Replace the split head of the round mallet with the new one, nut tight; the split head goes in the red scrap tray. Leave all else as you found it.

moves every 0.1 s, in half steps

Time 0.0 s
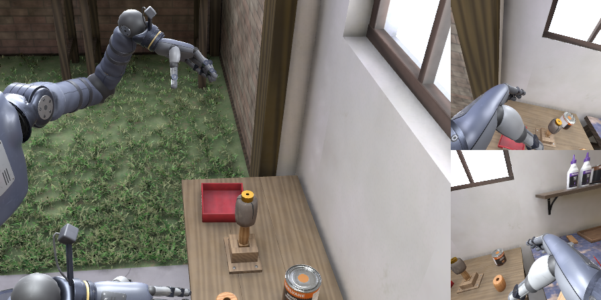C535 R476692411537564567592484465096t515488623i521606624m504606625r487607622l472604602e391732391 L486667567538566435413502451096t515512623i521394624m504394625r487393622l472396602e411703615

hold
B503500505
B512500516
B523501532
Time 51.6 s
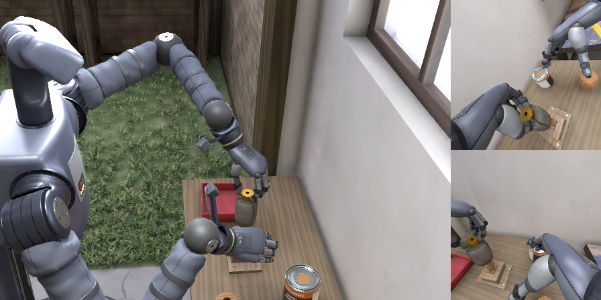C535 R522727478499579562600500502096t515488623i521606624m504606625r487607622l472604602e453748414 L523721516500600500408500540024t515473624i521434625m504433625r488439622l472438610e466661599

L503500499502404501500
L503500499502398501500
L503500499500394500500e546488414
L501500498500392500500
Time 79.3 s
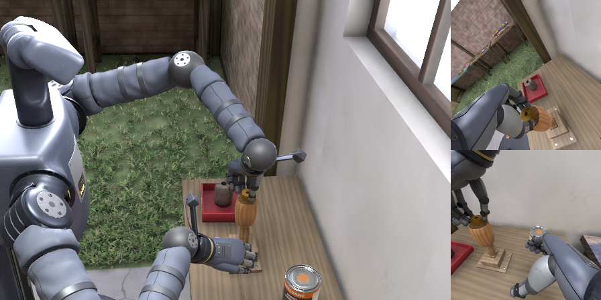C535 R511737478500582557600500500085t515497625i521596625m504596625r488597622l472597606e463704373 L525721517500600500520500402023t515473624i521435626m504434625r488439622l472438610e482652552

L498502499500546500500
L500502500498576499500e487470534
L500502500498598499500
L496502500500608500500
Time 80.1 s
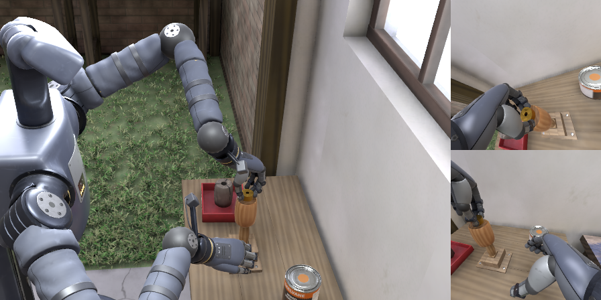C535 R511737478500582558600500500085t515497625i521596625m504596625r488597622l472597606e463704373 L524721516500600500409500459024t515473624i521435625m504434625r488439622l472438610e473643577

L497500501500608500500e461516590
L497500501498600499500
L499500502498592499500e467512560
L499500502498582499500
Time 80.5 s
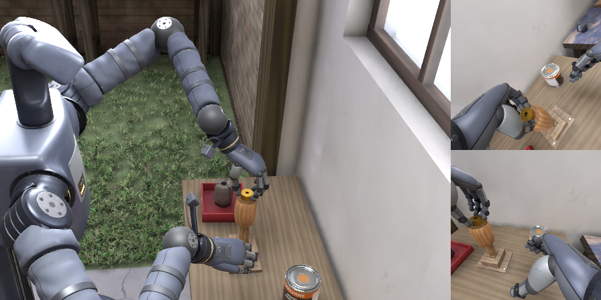C535 R511737478500582557600500500085t515497625i521596625m504596625r488597622l472597606e463704373 L523721516500600501406500533024t515473624i521435625m504434625r488439622l472438610e465647593

L501500503498572499500e485516529
L502500501498566499500
L504500502498564499500e502558526
L502500501500566500500e510588525
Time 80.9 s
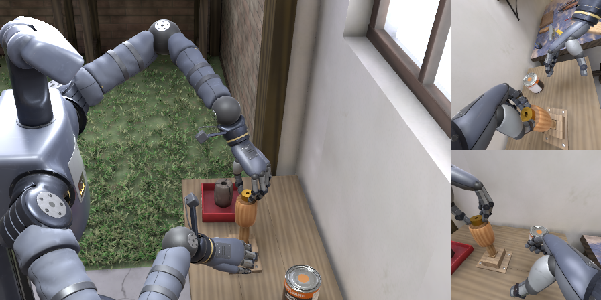C535 R511737478500582558600500500085t515497625i521596625m504596625r488597622l472597606e463704373 L523721516500600500434500575024t515473624i521435626m504434625r488439622l472438610e464654599

L501500503500570500500e514604516
L501500503500578500500e522606496
L500500504500590500500e532594472
L499500502498598499500
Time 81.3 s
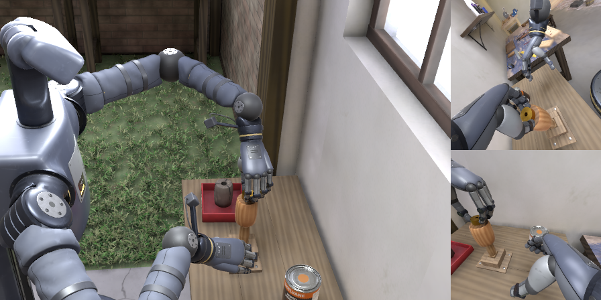C535 R511737478500582557600500500085t515497625i521596625m504596625r488597622l472597606e463704373 L523721517499600501487499599024t515473624i521435626m504434625r488439622l472438610e469675598

L500500500498584499500
L501500498499560497500
L500498500501532498500
hold
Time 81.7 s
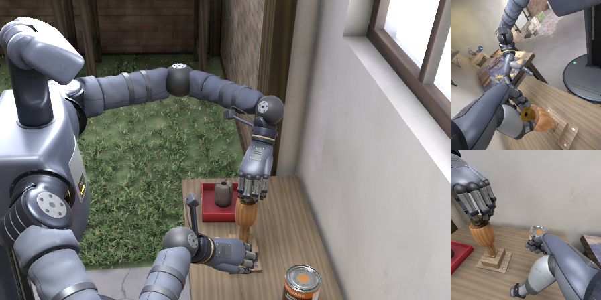C535 R511737478500582557600500500085t515497625i521596625m504596625r488597622l472597606e463704373 L523721517500600500533500594024t515473624i521435626m504434625r488439622l472438610e475680589

hold
Li500506498
L501500498t500495499i500503499m500502499
L501500498500498500500t500501500i500499500m500499500
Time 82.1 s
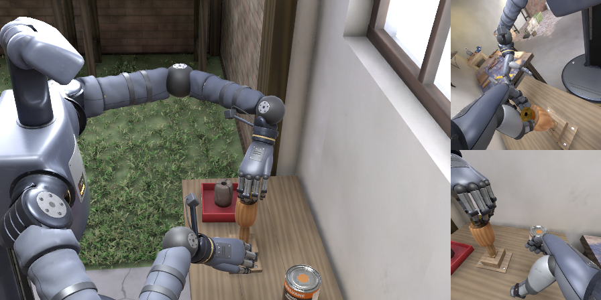C535 R511737478500582557600500500085t515497625i521596625m504596625r488597622l472597606e463704373 L523721517500600500533500594024t515474624i521435625m504434625r488439622l472438610e475680589

L500500500500492500500t500502500i500498500m500498500r500498500l500498500
L500500500500486500500t500503500i500497500m500497500r500496500l500496500
L498500499500470500500t500504500i500496500m500496500r500495500l500495500e485488526
L500500500500450500500t500505500i500494500m500495500r500489500l500490500
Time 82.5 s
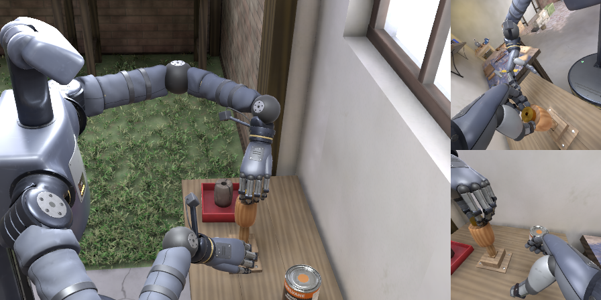C535 R511737478500582558600500500085t515497625i521596625m504596625r488597622l472597606e463704373 L523721517500600500516500599032t515477624i521431626m504430625r488435622l472434610e473679592

L499498502500428500500t500503500r500490500l500490500
L498500499500410500500e460462552
L498498499500410500500
L499498497500418500500
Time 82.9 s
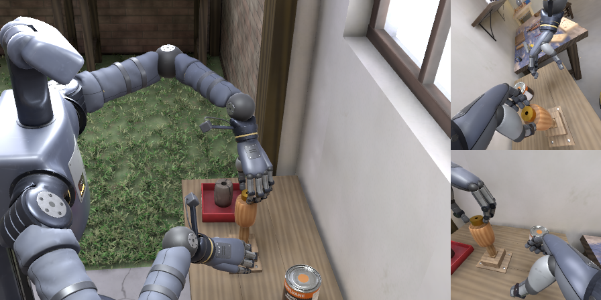C535 R511737478500582557600500500085t515497625i521596625m504596625r488597622l472597606e463704373 L523721517500600501455499589038t515480624i521427626m504427625r488426622l472425610e466671601

L499500497500422500500l501500500
L501500498500424500500e497448492
L501500498499424502500
L501498498499422502500e514464473
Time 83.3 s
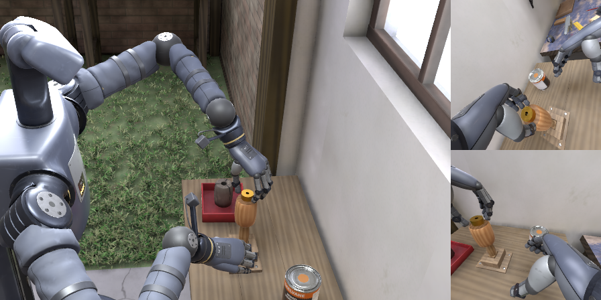C535 R511737478500582557600500500085t515497625i521596625m504596625r488597622l472597606e463704373 L523721516499600500414499551038t515480624i521427626m504427625r488426622l473425610e465662601

L501500498500414500500
L503500499500406500500
L503500499500398500500e543482430
L503500499502394501500
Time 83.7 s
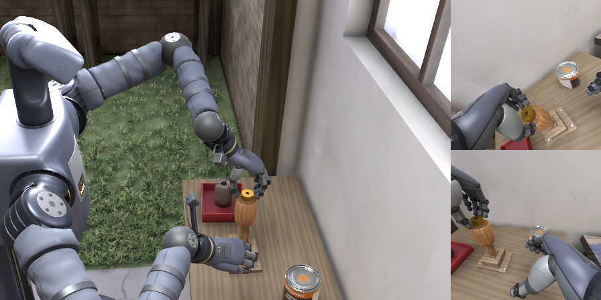C535 R511737478500582557600500500085t515497625i521596625m504596625r488597622l472597606e463704373 L524721516500600499402500482038t515480624i521427626m504427625r488426622l473425610e472657590

L501500498502392501500e544490408
L501502498501390503500
L502500501501390503500e535508410
L500502500501392503500e525498412
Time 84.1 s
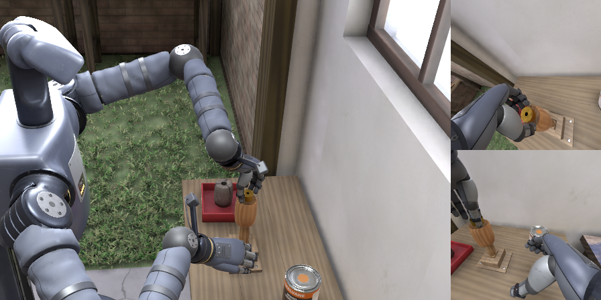C535 R511737478500582557600500500085t515497625i521596625m504596625r488597622l472597606e463704373 L524721517500600499446500416038t515480624i521427626m504427625r488426622l473425610e480657571

L498502499503394504500e514480411
L498500499501396503500e507474416
L500498500502414501500e501480436
L500498500500440500500
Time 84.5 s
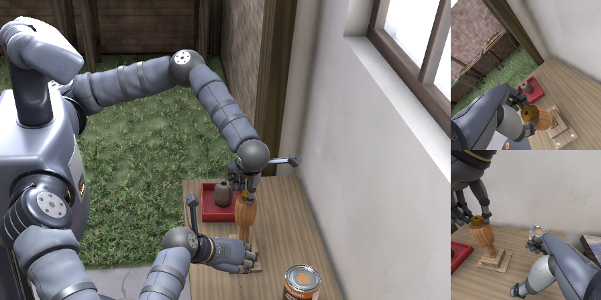C535 R511737478500582558600500500085t515497625i521596625m504596625r488597622l472597606e463704373 L524721516500600500513500401038t515480624i521427626m504427625r488426622l473425610e482653554

L499500502500468500500
hold
hold
hold
Lt500495500i500505500m500505500r500506500l500503500
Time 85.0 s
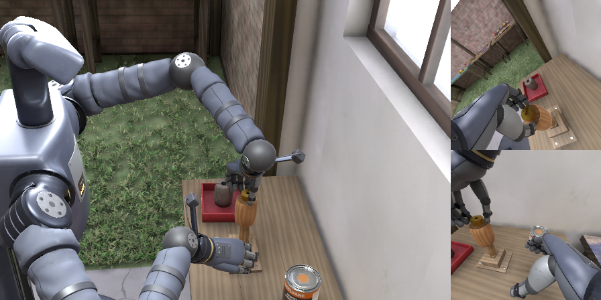C535 R511737478500582557600500500085t515497625i521596625m504596625r488597622l472597606e463704373 L524721517500600500521500402038t515480624i521427626m504427625r488426622l473425610e482654552

hold
Lt500495500i500506500r500506500l500503500
Lt500495500i500506500m500505500r500506500l500504500
Lt500496500i500501500r500506500l500504500
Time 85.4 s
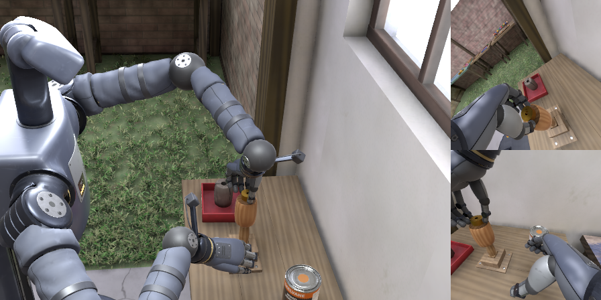C535 R511737478500582557600500500085t515497625i521596625m504596625r488597622l472597606e463704373 L524721517500600500521500402028t515475625i521432626m504432625r488433622l473428610e482654552

Lt500501500m500505500r500506500l500505500
Lt501497499i500504499m500500499l500507500
L501500498t501492498i500507498m500501499
Lt501488497
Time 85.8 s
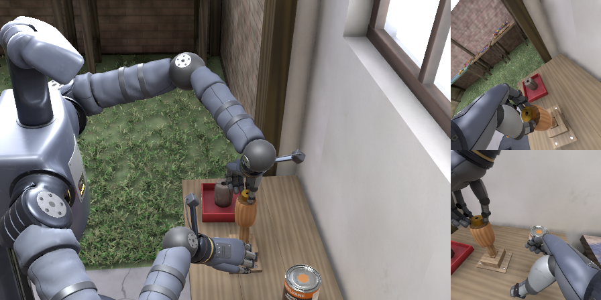C535 R511737478500582557600500500085t515497625i521596625m504596625r488597622l472597606e463704373 L524721517500600500521500402026t515475624i521433626m504434625r488439622l472436610e482654552

Lt501489498m500502500
L500498500500512500500t501490498
L498498499500534500500i499507498e492480512
L498498499498562499500m500503499
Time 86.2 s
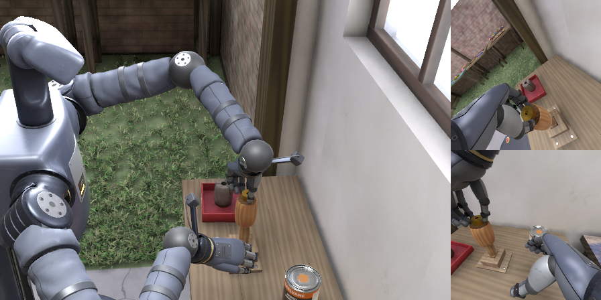C535 R511737478500582557600500500085t515497625i521596625m504596625r488597622l472597606e463704373 L524721516500600500510500400025t515473624i521433625m504433625r488439622l473437610e482652553

L500498500498588499500
L498500499500604500500t501490498i500508499e479466559
L498498499500608500500t500488497i500509498
L498498499498608499500m500503499e471476579
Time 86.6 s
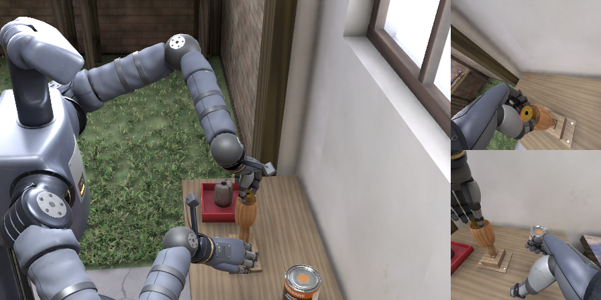C535 R511737478500582558600500500085t515497625i521596625m504596625r488597622l472597606e463704373 L524721516500600500440500420025t515473624i521433626m504434625r488439622l473437610e478646565

L498500499498608499500
L497498501498608499500
L497498501498608499500e461512595
L499498502498602499500
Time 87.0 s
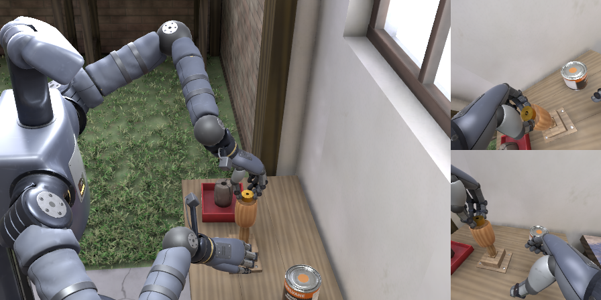C535 R511737478500582557600500500085t515497625i521596625m504596625r488597622l472597606e463704373 L523721516500600500401500489024t515473624i521433626m504434625r488439622l473437610e470646585

L499498502498594499500e466518568
L499498502498586499500e471510548
L499498502500578500500
L502498501498570499500
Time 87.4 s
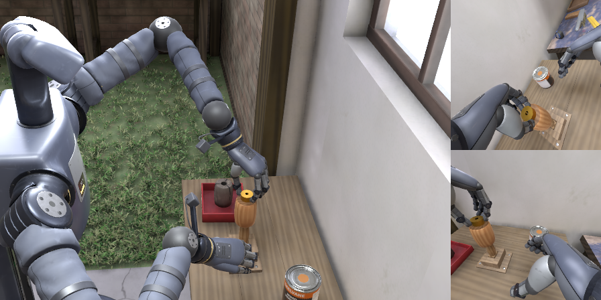C535 R511737478500582557600500500085t515497625i521596625m504596625r488597622l472597606e463704373 L523721516500600501415499553024t514473624i521433626m504434625r488439622l473437610e464649596

L502498501498566499500
L502498501498568499500e505574525
L501498503500570500500e512602520
L501498503500572500500e519604503
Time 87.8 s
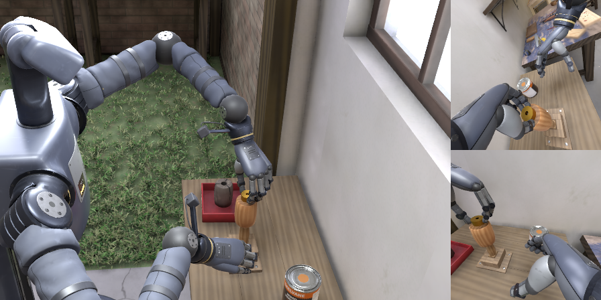C535 R511737478500582557600500500085t515497625i521596625m504596625r488597622l472597606e463704373 L523721516500600500451500587024t514473624i521433626m504434625r488439622l473437610e465664601

L499498502501584498500e529598479
L499498502499600497500
L499498502498592499500
L500498500498570499500
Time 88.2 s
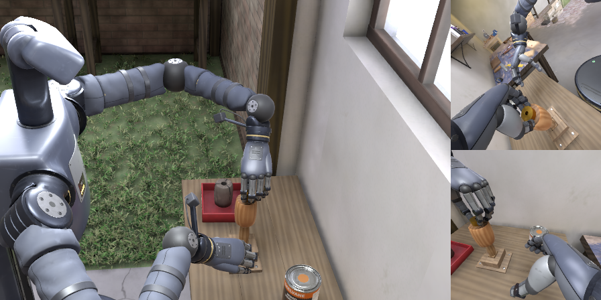C535 R511737478500582557600500500085t515497625i521596625m504596625r488597622l472597606e463704373 L523721517500600500515500599024t514473624i521433626m504434625r488439622l473437610e472679593

L498498499500542500500
L498498499501518498500
hold
L500498500500500500500
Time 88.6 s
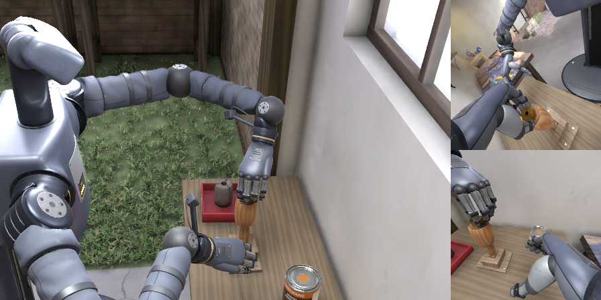C535 R511737478500582557600500500085t515497625i521596625m504596625r488597622l472597606e463704373 L523721517500600500534500594024t514473624i521433626m504434625r488439622l473437610e475680589

hold
Lt501489497
Lt501495499i500504499m500501499
L500498500500498500500t500501500i500499500m500499500
L500498500500494500500t500502500i500498500m500498500r500498500l500498500
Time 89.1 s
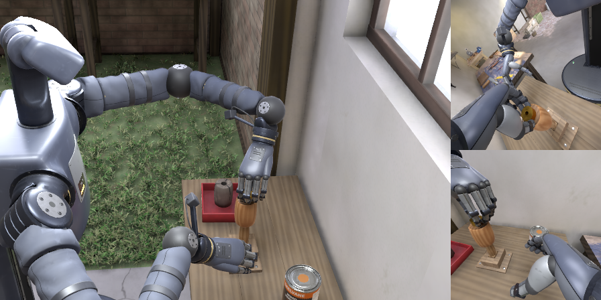C535 R511737478500582557600500500085t515497625i521596625m504596625r488597622l472597606e463704373 L523721517500600500533500594026t514474624i521433626m504434625r488439622l473437610e475680589

L500498500500488500500t500503500i500497500m500497500r500496500l500496500
L498498499500474500500t500503500i500496500m500496500r500495500l500495500
L498500499502458501500t500504500i500495500m500495500r500489500l500489500e478488534
L500500500502434501500t501503500i500497500
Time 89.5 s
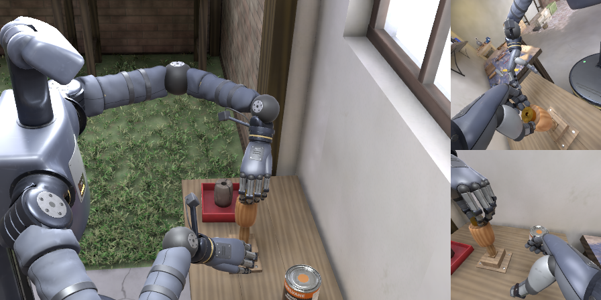C535 R511737478500582557600500500085t515497625i521596625m504596625r488597622l472597606e463704373 L523721517500600500514500599034t514478624i521428626m504429625r488433622l472431610e472679593

L500500500501412498500e462470553
L498500499500408500500e464452544
L498498499500416500500
L499500497500422500500
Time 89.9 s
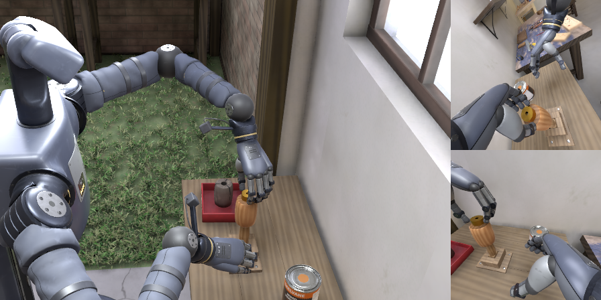C535 R511737478500582557600500500085t515497625i521596625m504596625r488597622l472597606e463704373 L523721517500600501452499588037t515480624i521427626m504427625r488426622l472425610e466670602

L499500497498424499500e492448498
L501500498497424501500
L501498498499424502500
L501500498502416501500
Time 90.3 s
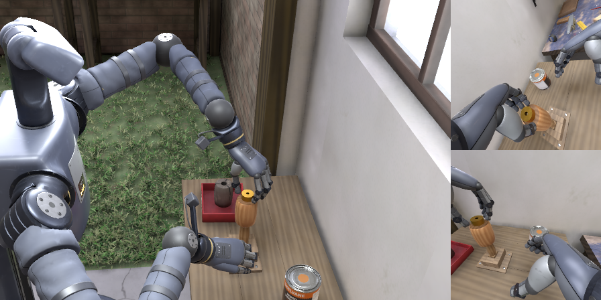C535 R511737478500582557600500500085t515497625i521596625m504596625r488597622l472597606e463704373 L523721516500600500412500548037t515480624i521427626m504427625r488426622l472425610e466662600

L503500499502408501500e533474449
L503500499500400500500
L501500498500394500500
L501500498502392501500e546490409
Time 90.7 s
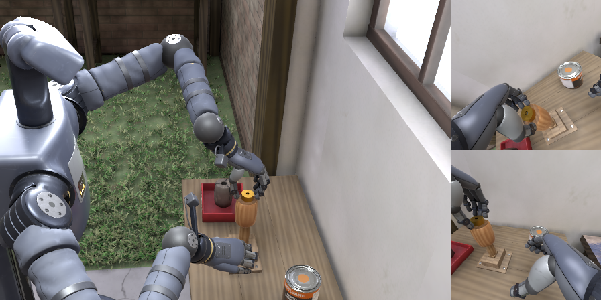C535 R511737478500582557600500500085t515497625i521596625m504596625r488597622l472597606e463704373 L523721516500600499403500477037t515480624i521427626m504427625r488426622l472425610e474658587

L503500499501392503500
L502500501501392503500e536504408
L500502500501392503500e527500411
L498502499501392503500e518480408
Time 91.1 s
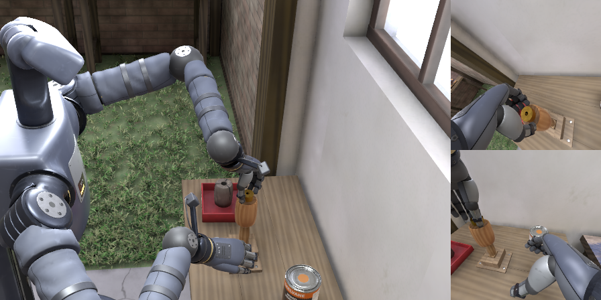C535 R511737478500582557600500500085t515497625i521596625m504596625r488597622l472597606e463704373 L524721516500600499449500414037t515480624i521427626m504427625r488426622l472425610e481657568

L498500499501394503500e508468410
L500498500502408501500e503476428
L500498500502432501500
L499500502500460500500
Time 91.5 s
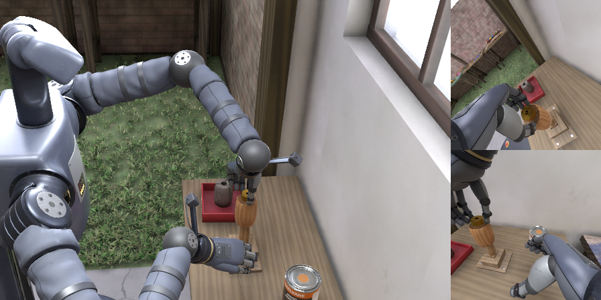C535 R511737478500582558600500500085t515497625i521596625m504596625r488597622l472597606e463704373 L524721516500600500514500401037t515480624i521427626m504427625r488426622l472425610e482653553

hold
L500500500500498500500
hold
Lt500497500i500503500m500501500r500502500
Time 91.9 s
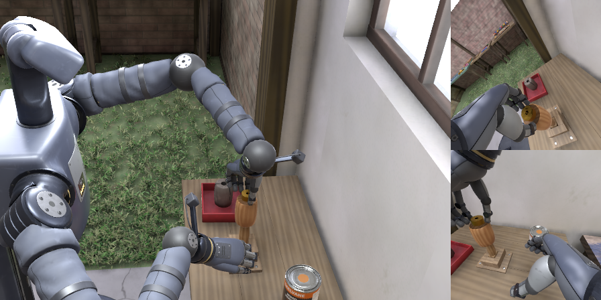C535 R511737478500582557600500500085t515497625i521596625m504596625r488597622l472597606e463704373 L524721516500600500521500402037t515480624i521427626m504427625r488426622l472425610e483654552

Lt500494500i500506500m500505500r500506500l500503500
Li500506500
Lt500495500i500506500m500505500r500506500l500504500
Lt500496500i500500499m500505500r500506500l500504500
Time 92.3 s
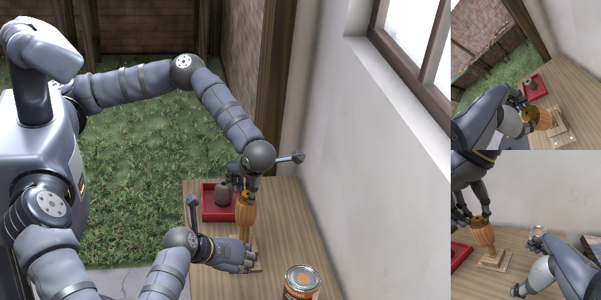C535 R511737478500582557600500500085t515497625i521596625m504596625r488597622l472597606e463704373 L524721516500600500521500402028t515475624i521432626m504432625r488432622l472427610e483654552

Lt500501500m500505500r500506500l500504500
Lm500502500r500506500l500505500
Lt500495499i500506500m501500500r500503500l500507500
Lt501490498i499508499m501501499
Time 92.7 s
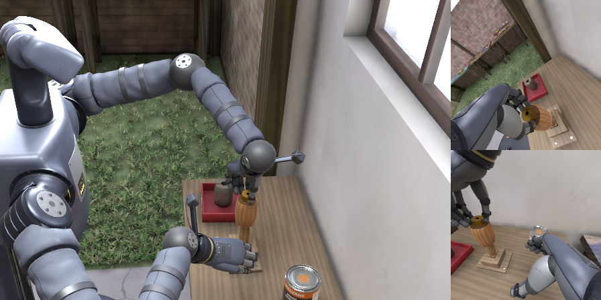C535 R511737478500582557600500500085t515497625i521596625m504596625r488597622l472597606e463704373 L524721516500600500521500402027t515475624i521432625m504434626r488439622l472433610e483654552

Lt500491498i500507499
Lt501491498m500502499
L500500500500516500500
L498500499500540500500
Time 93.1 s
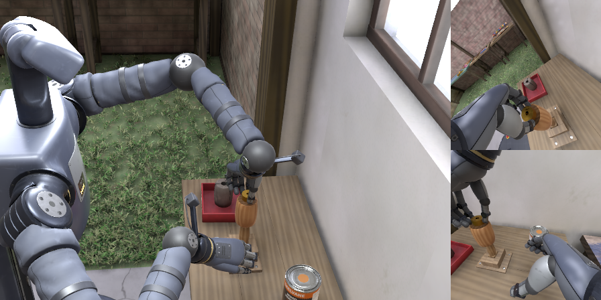C535 R511737478500582557600500500085t515497625i521596625m504596625r488597622l472597606e463704373 L524721516500600500517500401025t515473624i522433625m504434625r488439622l472437610e482654553

L498500499498568499500e487470529
L500500500498592499500
L500500500500604500500t501491498i499507498
L498500499500608500500t501489497i499508498m500503499e475474570
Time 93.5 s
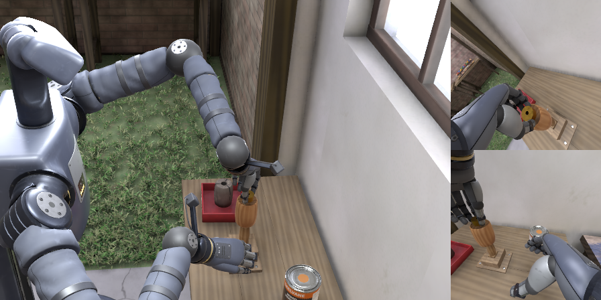C535 R511737478500582558600500500085t515497625i521596625m504596625r488597622l472597606e463704373 L524721516500600500455500411025t515473624i522433625m504434625r488439622l472437610e479648562

L498500499498608499500t501488497i499509498
L498500499498608499500e466488588
L498500499500608500500
L497500501500608500500
